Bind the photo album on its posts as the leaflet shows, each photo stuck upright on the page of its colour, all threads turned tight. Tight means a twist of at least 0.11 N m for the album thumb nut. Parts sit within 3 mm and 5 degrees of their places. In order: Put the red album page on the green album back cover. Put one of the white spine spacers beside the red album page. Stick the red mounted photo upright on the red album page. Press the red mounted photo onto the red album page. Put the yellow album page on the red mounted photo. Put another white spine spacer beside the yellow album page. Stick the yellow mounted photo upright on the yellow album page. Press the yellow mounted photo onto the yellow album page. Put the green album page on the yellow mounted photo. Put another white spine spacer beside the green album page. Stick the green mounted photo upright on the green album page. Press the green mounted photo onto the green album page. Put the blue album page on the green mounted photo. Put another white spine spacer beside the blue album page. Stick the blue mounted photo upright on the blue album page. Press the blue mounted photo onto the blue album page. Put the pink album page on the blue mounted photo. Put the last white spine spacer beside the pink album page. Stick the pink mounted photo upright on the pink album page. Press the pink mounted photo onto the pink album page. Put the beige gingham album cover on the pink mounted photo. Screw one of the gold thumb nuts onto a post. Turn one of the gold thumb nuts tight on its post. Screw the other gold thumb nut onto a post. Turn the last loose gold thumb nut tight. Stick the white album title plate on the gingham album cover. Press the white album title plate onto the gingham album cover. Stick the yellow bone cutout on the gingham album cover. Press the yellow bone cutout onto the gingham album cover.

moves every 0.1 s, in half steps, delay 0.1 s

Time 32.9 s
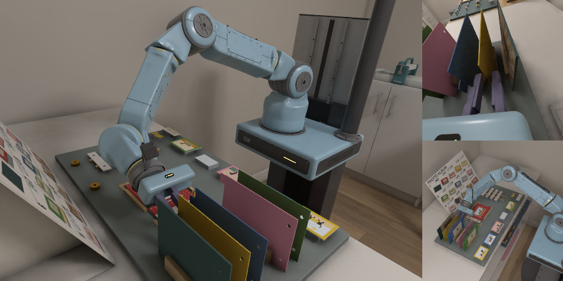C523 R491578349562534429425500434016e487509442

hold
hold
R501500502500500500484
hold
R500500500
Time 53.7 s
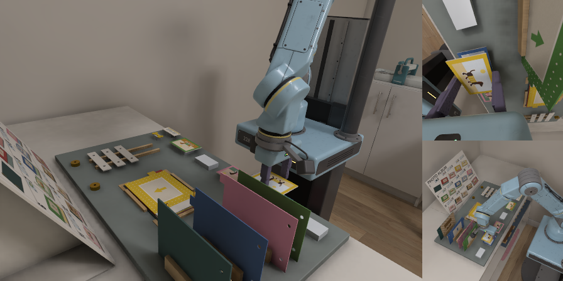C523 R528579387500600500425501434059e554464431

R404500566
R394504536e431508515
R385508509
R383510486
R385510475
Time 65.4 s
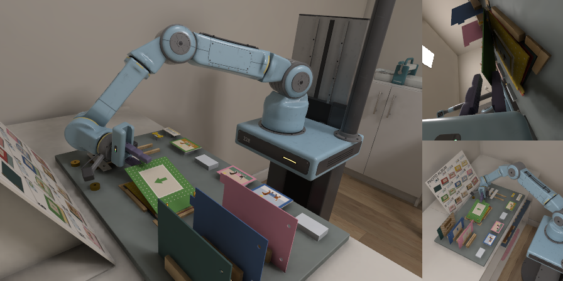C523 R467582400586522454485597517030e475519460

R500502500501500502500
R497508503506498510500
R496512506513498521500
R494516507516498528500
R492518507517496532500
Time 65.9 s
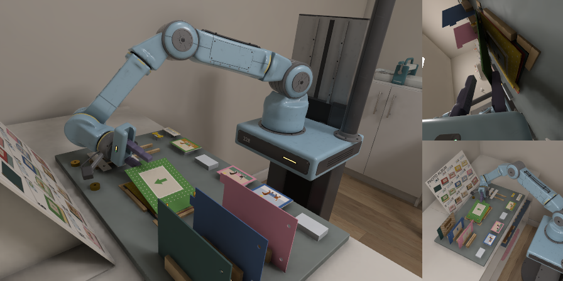C523 R466584401582537457472593525030e477514457

R489518511520496533500
R489518511520496535500
R485512517519496536500
R479506523518498534500
R476500527520498533500
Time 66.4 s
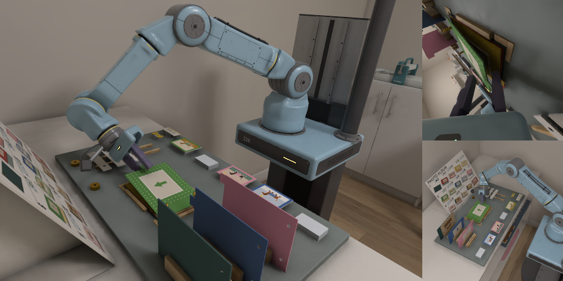C523 R462588405567568469444573538030e484502451

R476494527520496533500
R475474529520492539500e541440490
R475456534520484544500
R475462534509468539500
R475484534501452530500
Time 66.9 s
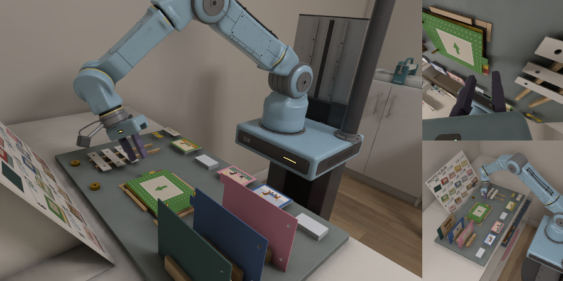C523 R455582413540591487417542537030e495488448

R474496536498442527500
R477500535494440524500
R477502533494440522500
R476502531494440522500
R478500532494440522500
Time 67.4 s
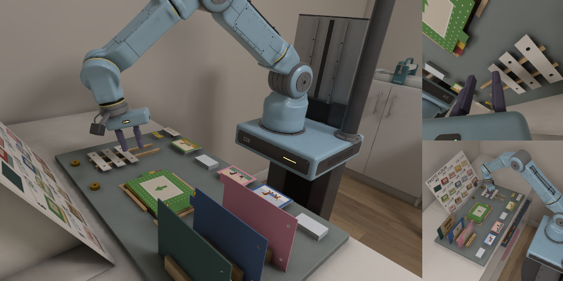C523 R448582423521598500404521482030e497483452

R476500531494440524500
R475500529496444521500
R479502528495448519500
R485512521495462515500
R492520512497478510500
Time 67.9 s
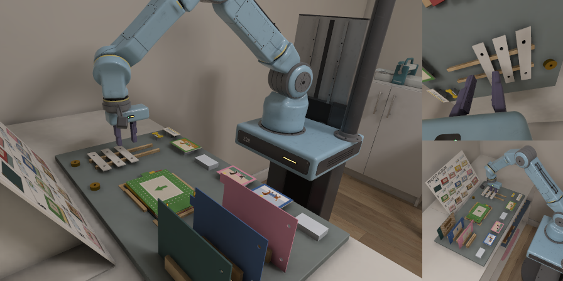C523 R442583431502600500422502437030e497478459

R496516501
hold
hold
R501516502
R501532502e485518500
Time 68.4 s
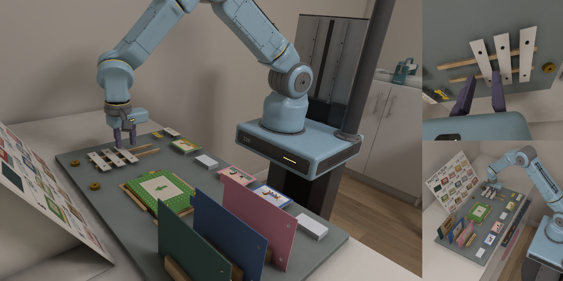C523 R442586431500600500424500435030e496480458

R501532502e486516501
R501518502
R503508501
hold
hold
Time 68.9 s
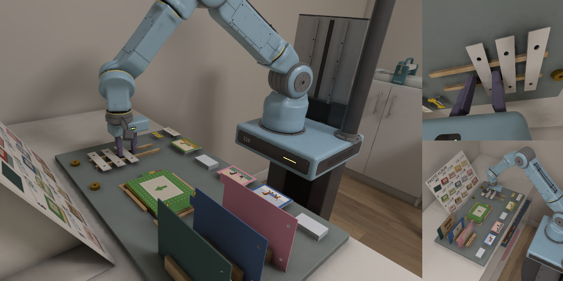C523 R442591431500600500424500435030e494482459

R500500500502500499485
hold
hold
hold
hold
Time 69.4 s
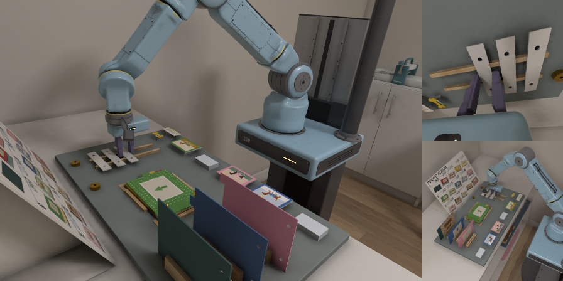C523 R442591431501600501424501435021e494482458

hold
R500482500498500501490
R503462497500496500500
R516452481500484500500
R531454460500470500500
R549470444500456500500
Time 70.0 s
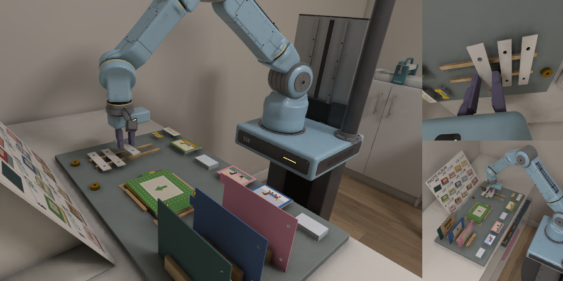C523 R446582427500600500433500426021e499476458

R558488434500446500500
R560496429500442500500
R561494426500442500500
R563496425500442500500
R563496425500442500500
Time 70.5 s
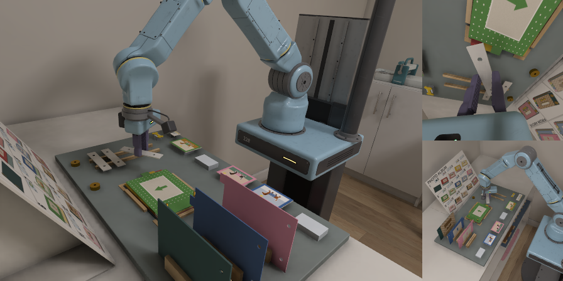C523 R462579407500600500481500402021e505474452

R560496429500442500500e513504478
R560496429500442500500
R560496429500442500500
R563494425500442500500
R558494430500444500500
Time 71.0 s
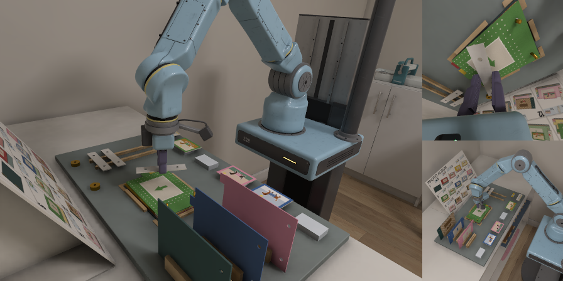C523 R479578388500600500536500407021e510476444

R557498432500446500500
R546508447500458500500
R531518464500472500500
R514524481500486500500
R504528494
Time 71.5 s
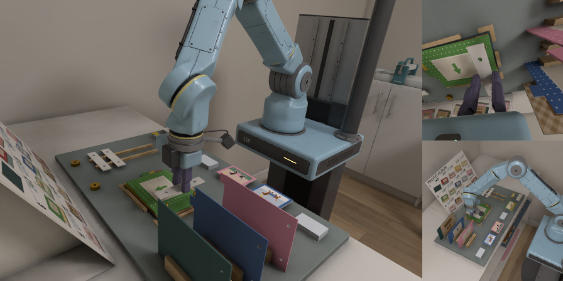C523 R490581375500600501565501424021e512480436

R500518500
hold
hold
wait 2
R500504500
R498508501
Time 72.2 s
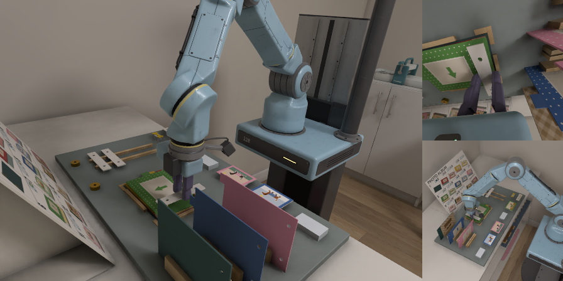C523 R490583375500600500565501424021e511481436

R498512501
R500510500
R500510500
R500510500
R500510500
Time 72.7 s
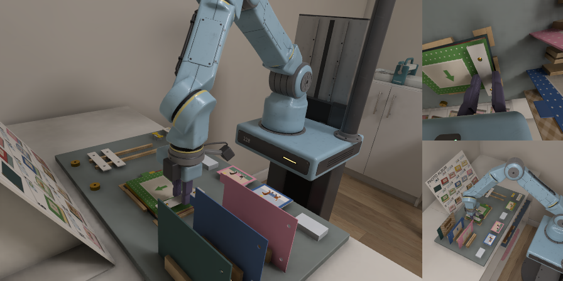C523 R490586375500600500565501424021e511483435

R500510500
R500510500
R500510500
R500512500
R500510500
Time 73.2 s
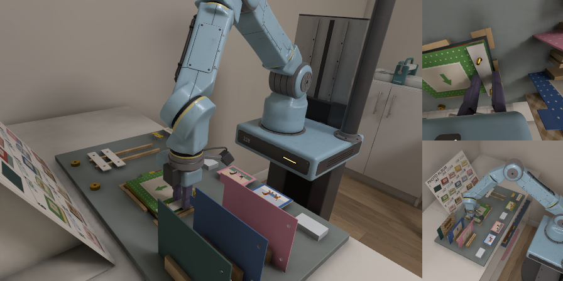C523 R490589375500600500565501424021e510484434

R500506500
hold
hold
hold
R500500500498500501510
R500500500498500501507
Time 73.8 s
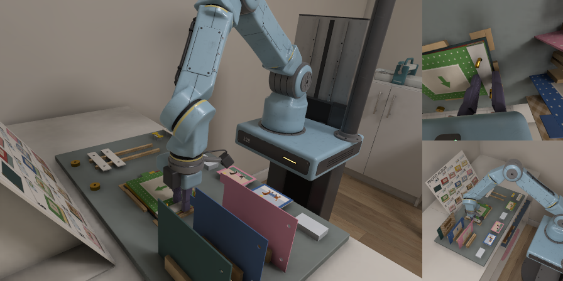C523 R490590375499600500565500424021e510485433

hold
hold
R500494500
R503486497
R502468499
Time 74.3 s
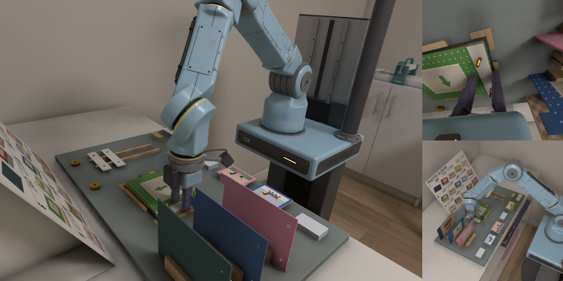C523 R490589375499600500565500424028e511484434

R499446507500504500500
R494444533500520500540
R488460567502542499540e507452549
R483482593502558499540
R482496602500564500533
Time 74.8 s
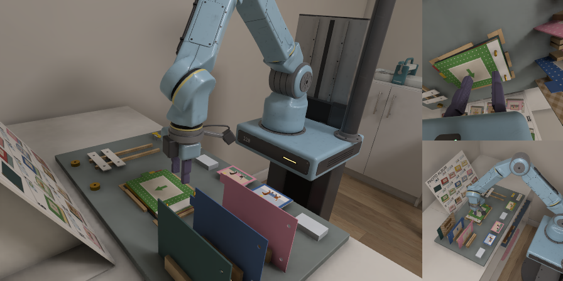C523 R487578388499600500541501409049e513472444

R485504603499566498500
R482506602499566498500
R480504602500566500500
R483504599500566500500
R484504601502566499500
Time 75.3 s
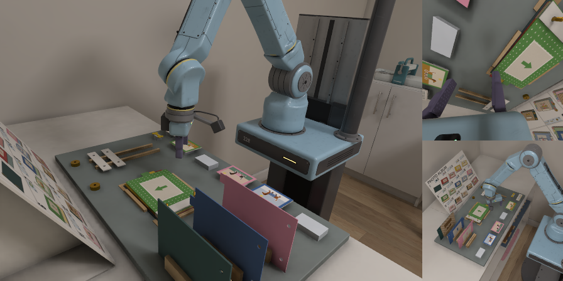C523 R483579416500600500478500402070e516464456

R482506602502564499500
R483506599500562500500
R484504595500562500500
R487510576500550500500
R492520546500530500500
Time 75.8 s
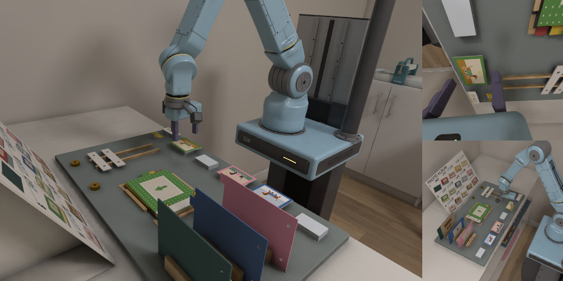C523 R478581442500600500429500430070e516460465

R496520521502514499500
hold
R500502500500500500500
hold
hold
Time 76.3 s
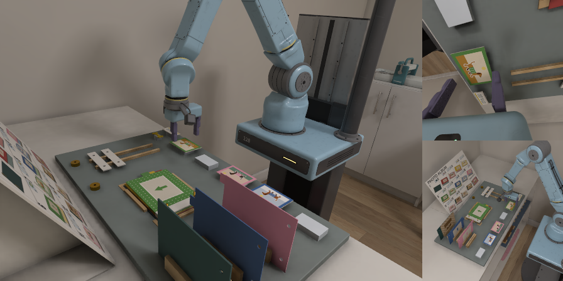C523 R478583445500600500424500434070e514461465

R502516499
R503532501
R503532503
R504520505
hold
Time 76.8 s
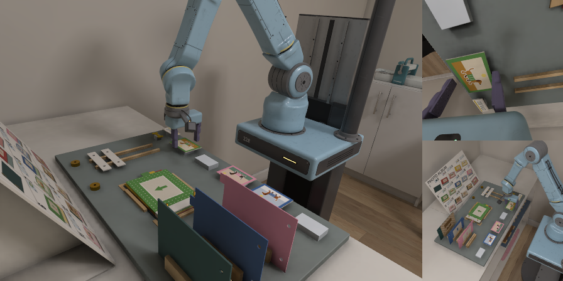C523 R479589445500600500425500434070e510465463

R500502500
R500500500500500500487
hold
hold
hold
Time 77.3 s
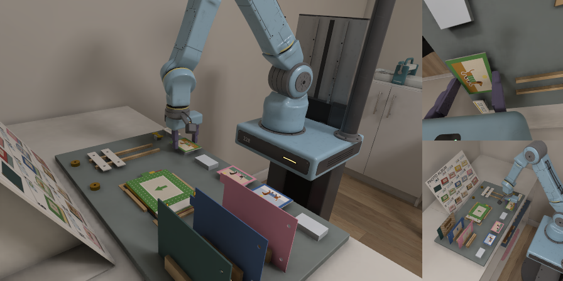C523 R479589445500600500425500434060e510465463

R499500498500500500495
hold
hold
hold
R500480500
R500460494
